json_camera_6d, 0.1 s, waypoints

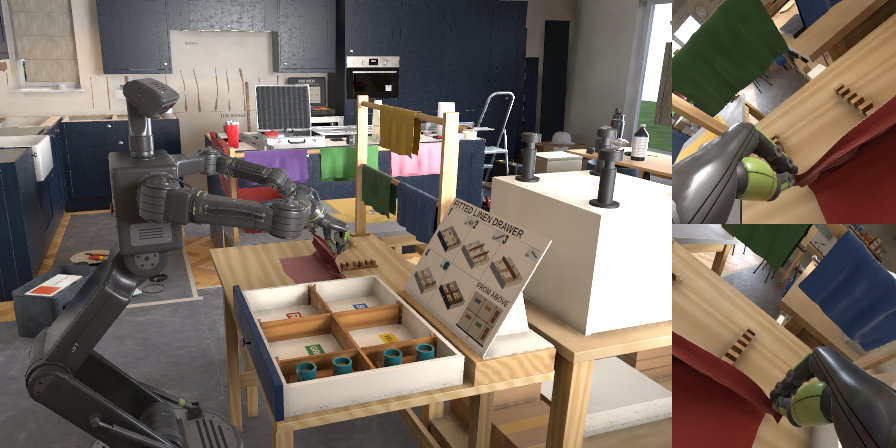R 3 84 1887, 8 95 31, 95 -17 27, 0, tips 15 41 125, 24 48 125, 7 51 125, -10 43 56, -22 42 51. L -84 15 2118, 8 95 31, -95 17 -27, 0, tips 14 -41 125, 24 -50 126, 7 -50 126, -10 -43 56, -22 -42 51. Base. Camera 717, 0 -96 -28
{"right": {"position": [0.003, 0.084, 1.887], "rotation": [-0.313, -0.269, 0.911, 0.946, -0.170, 0.275], "gripper": 0.000, "thumb": [0.015, 0.041, 0.125], "index": [0.024, 0.048, 0.125], "middle": [0.007, 0.051, 0.125], "ring": [-0.010, 0.043, 0.056], "little": [-0.022, 0.042, 0.051]}, "left": {"position": [-0.084, 0.015, 2.118], "rotation": [0.312, 0.268, -0.911, -0.947, 0.169, -0.274], "gripper": 0.000, "thumb": [0.014, -0.041, 0.125], "index": [0.024, -0.050, 0.126], "middle": [0.007, -0.050, 0.126], "ring": [-0.010, -0.043, 0.056], "little": [-0.022, -0.042, 0.051]}, "base": [0.000, 0.000, 0.000]}

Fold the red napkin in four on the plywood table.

{"right": {"position": [-0.012, 0.093, 1.885], "rotation": [-0.313, -0.269, 0.911, 0.943, -0.206, 0.263], "gripper": 0.000, "thumb": [0.020, 0.075, 0.107], "index": [0.019, 0.033, 0.117], "middle": [0.004, 0.034, 0.115], "ring": [-0.010, 0.043, 0.056], "little": [-0.021, 0.041, 0.051]}, "left": {"position": [-0.099, 0.025, 2.116], "rotation": [0.312, 0.268, -0.912, -0.943, 0.205, -0.262], "gripper": 0.000, "thumb": [0.020, -0.077, 0.106], "index": [0.019, -0.032, 0.117], "middle": [0.004, -0.034, 0.115], "ring": [-0.010, -0.043, 0.056], "little": [-0.021, -0.041, 0.051]}, "base": [0.000, 0.000, 0.000]}
